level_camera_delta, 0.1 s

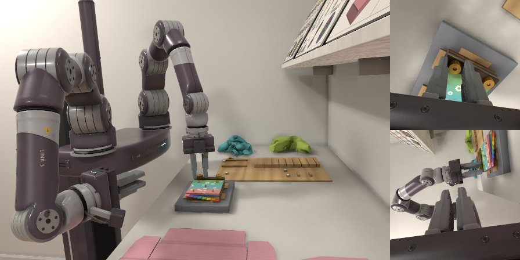R -141 209 658, 59 -2 81, 1 100 1, 12. L -3 296 946, 0 100 1, 99 0 10, 24. Base. Camera 356, -1 16 99, 100 6 0

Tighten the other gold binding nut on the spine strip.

L500500500501443499500 B500500500
